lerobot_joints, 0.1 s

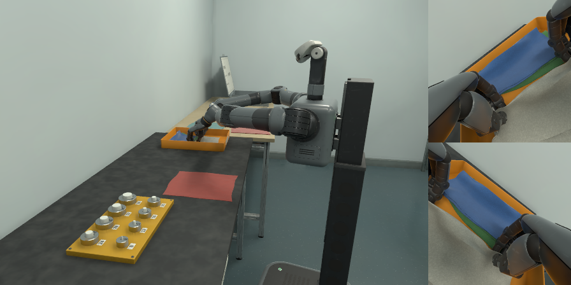R joints 74 70 -82 77 100 -38 2, 721 -341 23, 1 8 -100, 95 31 4, 0, tips 18 43 121, 25 58 123, 6 60 123, -13 56 121. L joints 92 4 -90 55 57 -67 93, 678 -178 24, 5 -7 -100, -98 -17 -4, 0, tips 17 -43 121, 24 -57 123, 6 -58 123, -13 -55 121. Torso joints 567. Base. Camera -72 1352 523, 37 -89 -28, -92 -39 2
{"right_j1.pos": 73.9, "right_j2.pos": 70.1, "right_j3.pos": -81.6, "right_j4.pos": 76.6, "right_j5.pos": 100.5, "right_j6.pos": -37.5, "right_j7.pos": 2.3, "right_grip.pos": 0, "right_thumb_x.pos": 17.5, "right_thumb_y.pos": 43.0, "right_thumb_z.pos": 121.2, "right_index_x.pos": 24.5, "right_index_y.pos": 58.2, "right_index_z.pos": 123.4, "right_middle_x.pos": 5.6, "right_middle_y.pos": 60.0, "right_middle_z.pos": 123.5, "right_ring_x.pos": -13.4, "right_ring_y.pos": 56.1, "right_ring_z.pos": 121.1, "left_j1.pos": 91.9, "left_j2.pos": 3.6, "left_j3.pos": -90.3, "left_j4.pos": 55.2, "left_j5.pos": 57.3, "left_j6.pos": -66.6, "left_j7.pos": 93.5, "left_grip.pos": 0, "left_thumb_x.pos": 17.4, "left_thumb_y.pos": -42.5, "left_thumb_z.pos": 121.1, "left_index_x.pos": 24.4, "left_index_y.pos": -56.9, "left_index_z.pos": 123.4, "left_middle_x.pos": 5.6, "left_middle_y.pos": -58.2, "left_middle_z.pos": 123.0, "left_ring_x.pos": -13.3, "left_ring_y.pos": -55.4, "left_ring_z.pos": 121.1, "t1.pos": 566.8, "forward.pos": 0.0, "left.pos": 0.0, "turn_left.pos": 0.0}

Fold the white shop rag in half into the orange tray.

{"right_j1.pos": 73.8, "right_j2.pos": 69.8, "right_j3.pos": -81.5, "right_j4.pos": 76.1, "right_j5.pos": 100.7, "right_j6.pos": -37.6, "right_j7.pos": 2.1, "right_grip.pos": 0, "right_thumb_x.pos": 19.5, "right_thumb_y.pos": 60.0, "right_thumb_z.pos": 113.2, "right_index_x.pos": 23.5, "right_index_y.pos": 47.2, "right_index_z.pos": 119.4, "right_middle_x.pos": 5.6, "right_middle_y.pos": 55.1, "right_middle_z.pos": 121.6, "right_ring_x.pos": -13.6, "right_ring_y.pos": 56.3, "right_ring_z.pos": 121.1, "left_j1.pos": 91.9, "left_j2.pos": 3.6, "left_j3.pos": -90.4, "left_j4.pos": 55.0, "left_j5.pos": 57.3, "left_j6.pos": -66.5, "left_j7.pos": 93.3, "left_grip.pos": 0, "left_thumb_x.pos": 19.4, "left_thumb_y.pos": -59.5, "left_thumb_z.pos": 113.1, "left_index_x.pos": 23.4, "left_index_y.pos": -45.9, "left_index_z.pos": 119.4, "left_middle_x.pos": 5.6, "left_middle_y.pos": -53.7, "left_middle_z.pos": 121.4, "left_ring_x.pos": -13.4, "left_ring_y.pos": -55.1, "left_ring_z.pos": 121.1, "t1.pos": 566.8, "forward.pos": 0.0, "left.pos": 0.0, "turn_left.pos": 0.0}
